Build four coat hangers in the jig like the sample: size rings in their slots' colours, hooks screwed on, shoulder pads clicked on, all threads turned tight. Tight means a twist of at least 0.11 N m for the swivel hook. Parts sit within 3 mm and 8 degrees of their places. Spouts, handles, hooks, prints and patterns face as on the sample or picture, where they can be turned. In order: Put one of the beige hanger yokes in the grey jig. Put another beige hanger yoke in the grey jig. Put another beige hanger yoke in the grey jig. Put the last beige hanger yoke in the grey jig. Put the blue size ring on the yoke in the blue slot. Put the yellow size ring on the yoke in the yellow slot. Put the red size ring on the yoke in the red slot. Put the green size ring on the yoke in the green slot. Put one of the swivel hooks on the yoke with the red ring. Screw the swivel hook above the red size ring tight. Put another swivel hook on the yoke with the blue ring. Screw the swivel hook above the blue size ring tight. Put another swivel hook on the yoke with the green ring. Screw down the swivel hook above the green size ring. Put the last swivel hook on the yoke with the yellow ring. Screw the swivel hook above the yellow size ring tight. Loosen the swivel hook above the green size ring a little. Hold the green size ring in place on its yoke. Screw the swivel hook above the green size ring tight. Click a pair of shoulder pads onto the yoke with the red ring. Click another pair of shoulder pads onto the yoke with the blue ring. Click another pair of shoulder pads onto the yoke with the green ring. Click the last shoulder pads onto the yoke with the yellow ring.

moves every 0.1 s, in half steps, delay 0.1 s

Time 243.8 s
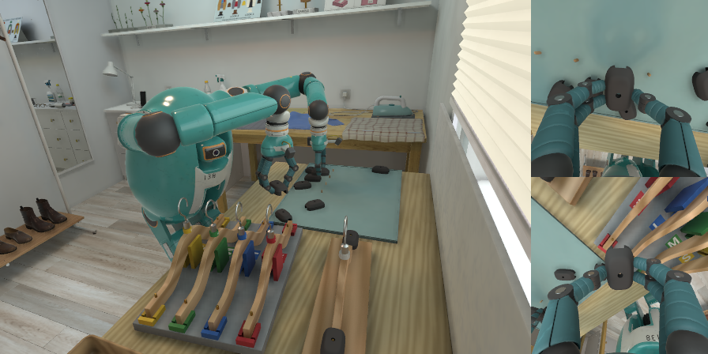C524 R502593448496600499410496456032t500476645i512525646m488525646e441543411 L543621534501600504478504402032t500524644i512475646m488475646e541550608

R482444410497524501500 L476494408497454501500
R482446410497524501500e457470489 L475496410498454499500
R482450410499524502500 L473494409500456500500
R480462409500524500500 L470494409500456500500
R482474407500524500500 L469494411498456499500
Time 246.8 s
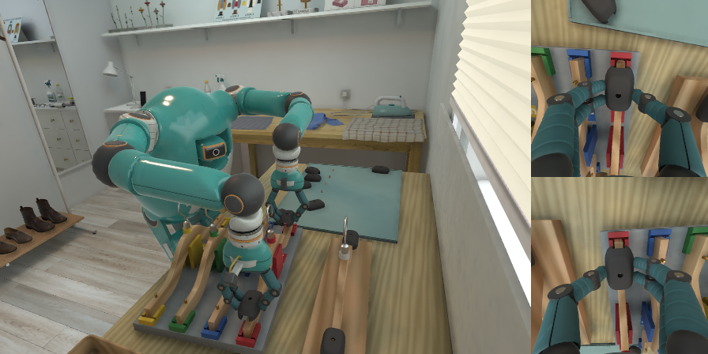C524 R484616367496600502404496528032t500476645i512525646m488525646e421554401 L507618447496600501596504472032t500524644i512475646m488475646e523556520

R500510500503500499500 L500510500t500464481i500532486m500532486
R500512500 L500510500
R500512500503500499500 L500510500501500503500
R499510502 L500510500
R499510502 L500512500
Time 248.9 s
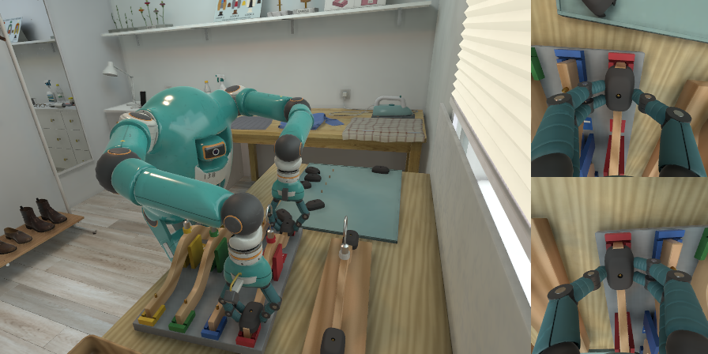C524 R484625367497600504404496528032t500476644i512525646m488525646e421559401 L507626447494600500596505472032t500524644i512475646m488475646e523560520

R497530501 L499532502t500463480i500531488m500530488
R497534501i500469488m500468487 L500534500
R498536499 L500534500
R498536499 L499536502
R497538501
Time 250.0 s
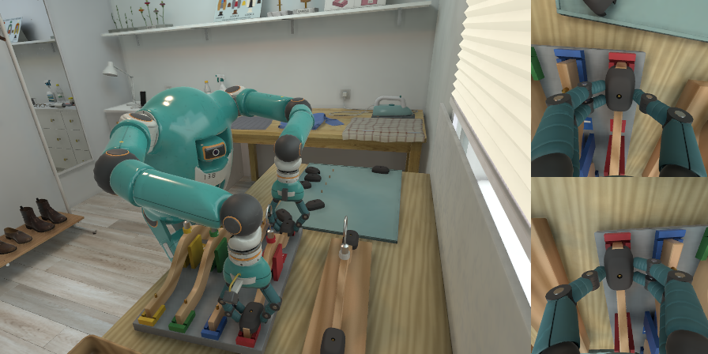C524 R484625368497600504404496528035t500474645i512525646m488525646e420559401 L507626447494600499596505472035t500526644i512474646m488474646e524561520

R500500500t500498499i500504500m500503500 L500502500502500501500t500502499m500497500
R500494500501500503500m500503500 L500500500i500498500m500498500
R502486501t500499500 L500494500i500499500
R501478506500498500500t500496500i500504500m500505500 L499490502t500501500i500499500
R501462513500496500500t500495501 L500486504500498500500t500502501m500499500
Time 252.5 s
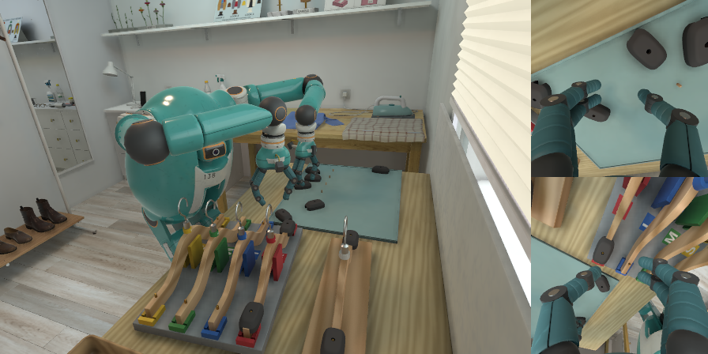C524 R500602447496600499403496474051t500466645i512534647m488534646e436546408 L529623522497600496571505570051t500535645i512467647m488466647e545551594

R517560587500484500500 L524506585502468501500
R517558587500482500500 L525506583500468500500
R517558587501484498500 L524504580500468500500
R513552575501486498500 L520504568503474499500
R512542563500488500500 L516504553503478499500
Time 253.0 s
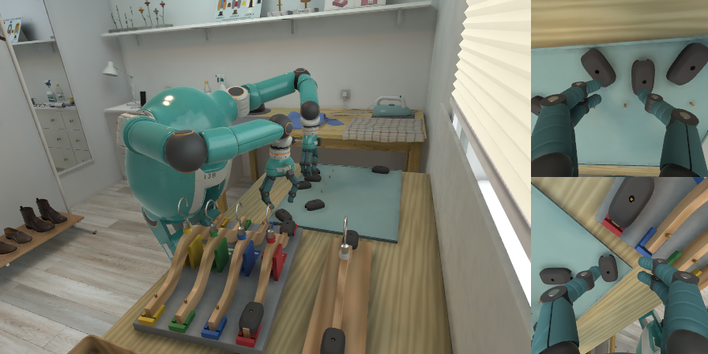C524 R504618470496600498409496460051t500466645i512534647m488534646e452555417 L536624545498600495546505589051t500535645i512467647m488466647e536546618

R508530543500492500500 L512502536500484500500
R504520527501494498500 L506502523500490500500
R502510511 L502500511
R501502503
R500500500
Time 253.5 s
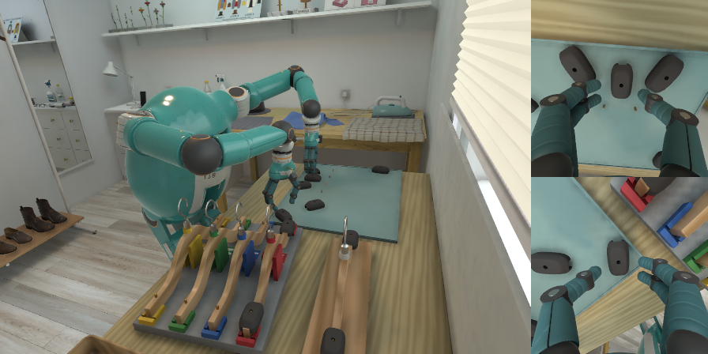C524 R506624479497600498411496454051t500466645i512534647m488534646e459560423 L538624552499600496536504593051t500535645i512467647m488466647e530543625

hold
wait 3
R500510500t500503500i500497500m500498500 L500504500t500497500i500502500m500503500
R500522500499498502500t500514497i500489498m500490498 L500506500t500486497i500510498m500511498
R502536501t500505499i500496499m500496500 L500510500t500495499i500504499m500504499
R502542501t500515496i500487497m500487498e505516503 L502514501t500502500i500500501m500499500
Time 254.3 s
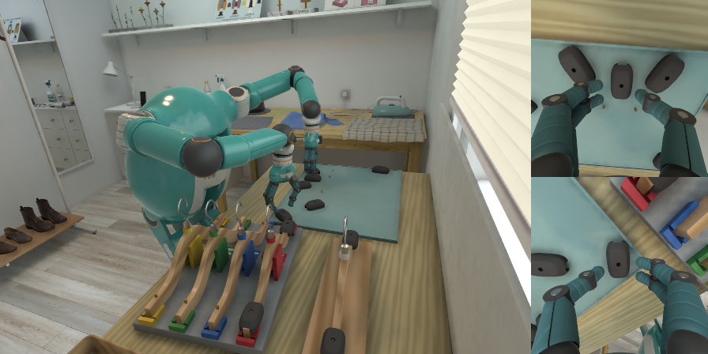C524 R506627479496600498412496453038t500473644i512528646m488529645e459561424 L538625552499600496537504593039t500527644i512472646m488472646e530544625

R500532500t500494502i500504501m500503501 L502520501501500503500t500506502m500496501e504500493
R500516500 L500522500e507500490
R506506502t500489503i500508502m500508502 L501520498i500499500e506506494
R510504507t500495501i500503501m500504501 L500524500
R510500507t500499500i500501500m500501500 L500522500
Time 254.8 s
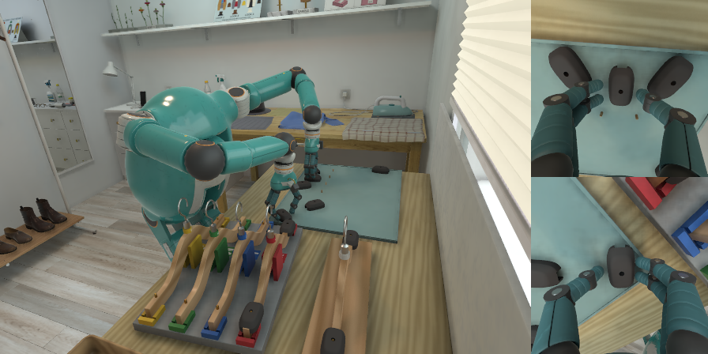C524 R507633479496600498412496453046t500468646i512531647m488531647e460564425 L538630552498600496536504593046t500532646i512469647m488469646e532545623

R507502504 L499520502
R502502501 L500514500
R498504499 L500508500
L500504500
R498502499t500504500i500496500m500496500 Lt500495500i500505500m500504500
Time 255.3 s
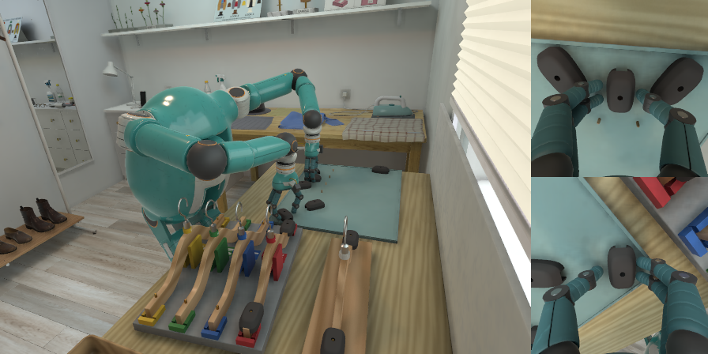C524 R508634480496600498412496453046t500468646i512531647m488531646e461564426 L538634552498600496536504593046t500532646i512469647m488469646e533547623

R498502499t500505500i500495500m500495500 L500502500m500505500
R498504499t500505500i500495500 L500504500t500494500i500505500m500505500
R498504499t500505500i500495500m500495500 Lt500494500i500505500m500505500
Rt500505500i500495500m500495500 Lt500494499i500505500m500505500
Rt500501500i500499500m500500501 Lt500493499i500505500m500505500
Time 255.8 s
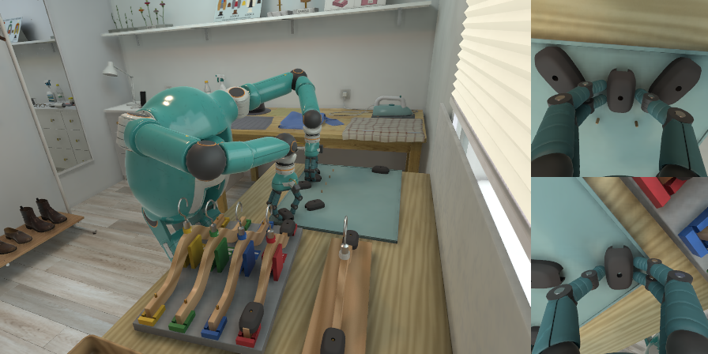C524 R508634480497600498412496453037t500472646i512526647m488526647e461565426 L539634553498600497536503593038t500530646i512475647m488475647e533547623

Rt500516495i500489497m500490497 Lt500491498i500505499m500504499
Rt500531487i500478492m500478492 Lt500475491i500516494m500515495
Rt500540478i500469487m500469487 L498504496t500462482i500527488m500526489
Lt500459478i500530486m500530487
Ri500468487m500469487 Lt500460479i500531486m500530487
hold
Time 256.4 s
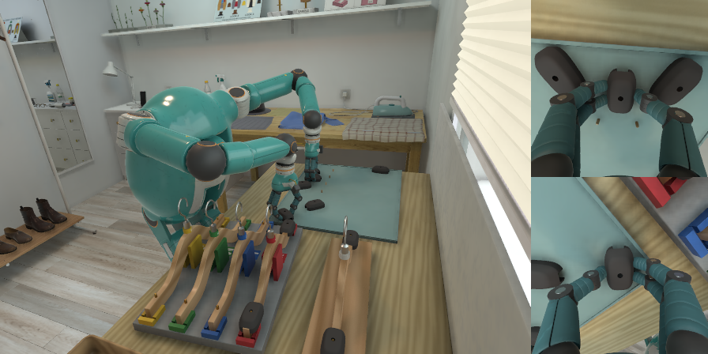C524 R508634480497600498412496453032t500476645i512525646m488525646e461565426 L539635552498600497536503593032t500527645i512478646m488477646e533547623

R500494500t500538480 L499498497t500461480
R499486497 L499492497
R499470494 L499482497
R498458489500502500500 L499476497
R492448476500506500500 L495472490500504500500
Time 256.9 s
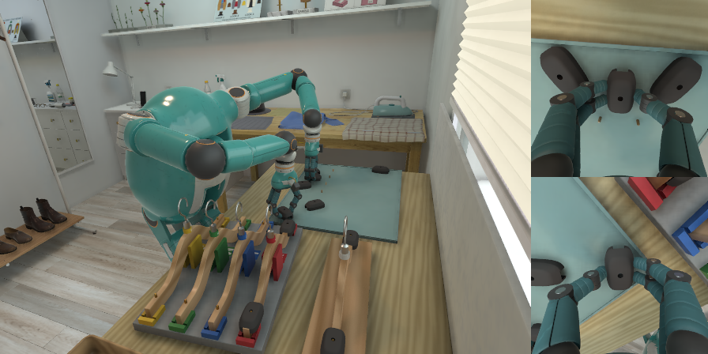C524 R507631479496600498412496453032t500476645i512525646m488525646e460563425 L538633552498600496536504593032t500527645i512477646m488477646e533546623

R486442462502508501500 L492470478500508500500
R480438446502510501500 L488472464500514500500
R476436434500512500500 L484478451500520500500
R473436428499514502500 L477484440500524500500
R472438425499516502500 L474488430500528500500
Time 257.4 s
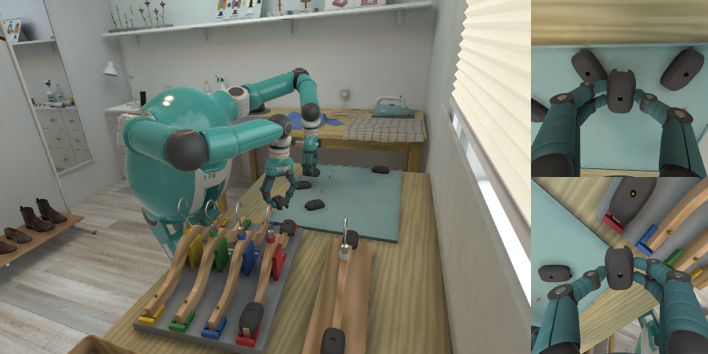C524 R503615467496600499408496461032t500476645i512525646m488525646e451554416 L536625544498600496546504589032t500527645i512477646m488477646e535546618

R472438425500516500500 L471490427500530500500e535514427
R472436425500516500500 L471490424500530500500e532510421
R472436425499514502500 L468492424500530500500e527510418
R474436426499514502500 L468492424500532500500
R473438428499516502500 L468492427498532499500
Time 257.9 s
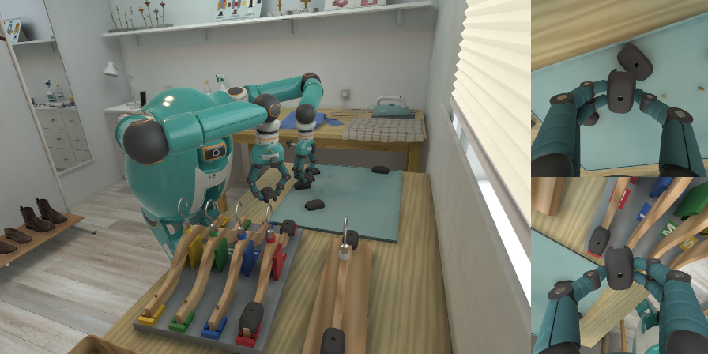C524 R495597447496600499403496475032t500476645i512525646m488525646e434545407 L528623525497600498569504572032t500527645i512477646m488477646e544550598

R471440427500516500500 L467494429499530502500
R472440425500514500500 L467492429499530502500
R473446423499516502500 L466492428498530499500
R471456419497516501500 L465492429498528499500
R469468416498516499500 L465492432500528500500e493498419
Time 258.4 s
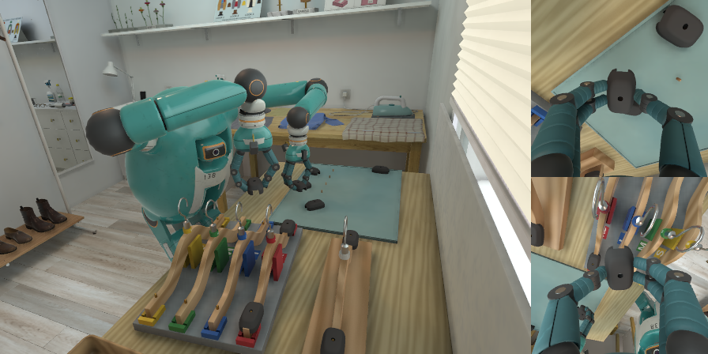C524 R487580426495600500401496490032t500476645i512525646m488525646e420538404 L519620505496600498587504549032t500527645i512477646m488477646e547553575

R467484414500518500500e455494492 L465492432500530500500
R467498412499520502500e458498494 L464492431500530500500
R467516414499518502500t500537480i500468486m500468486e458504494 L462492430498530499500
R470536421500516500500e464512493 L462494430500530500500
R474552430498514499500 L460490429500530500500
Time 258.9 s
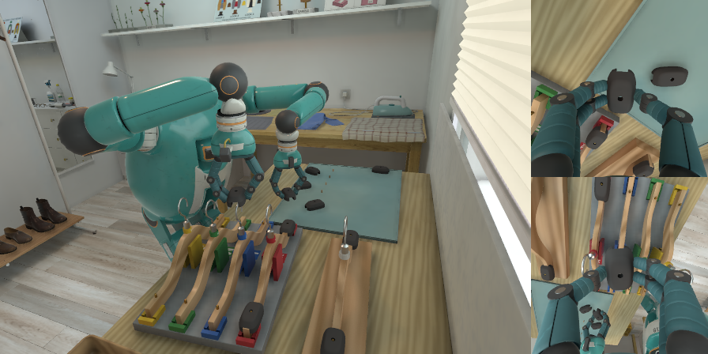C524 R478577403495600501400495507032t500476645i512525646m488525646e408537402 L509618486496600499597504522032t500527645i512477646m488477646e544553553

R476568437497512501500 L459492431500532500500
R478578443500512500500 L459494431498532499500
R478584445500512500500 L460496433497530501500
R478588445498512499500 L460500436499528502500
R480586446498512499500 L461504442500526500500
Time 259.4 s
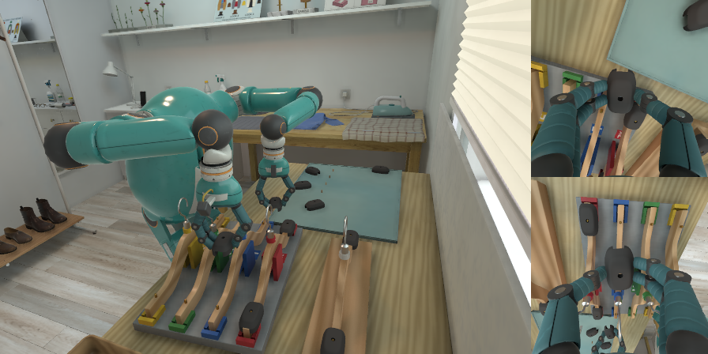C524 R471596385495600502402495519032t500476644i512525646m488525646e401544400 L498616466495600500600505493032t500527645i512477646m488477646e534554533

R481576452500510500500 L468506453498522499500t500462481m500531486
R484562461500508500500 L476504463498518499500
R490544475 L485504476500512500500
R494528484498504499500 L491504485500506500500
R497512493 L495502492
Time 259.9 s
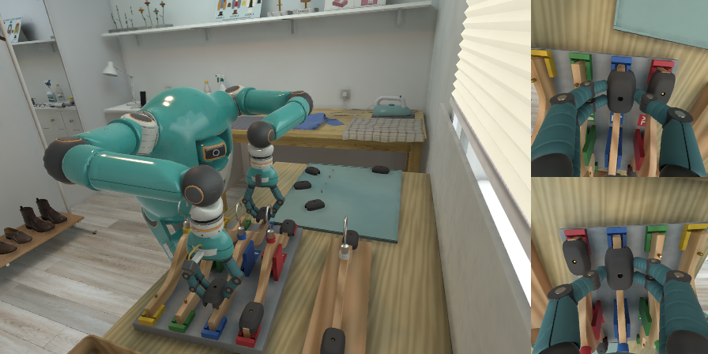C524 R466615374496600502404495527032t500476644i512525646m488525646e399550399 L490618454495600501596505473032t500527645i512478646m488477646e524555521

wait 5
R500500500
hold
hold
R500502500 L500502500
R501506498502500501500 L500506500
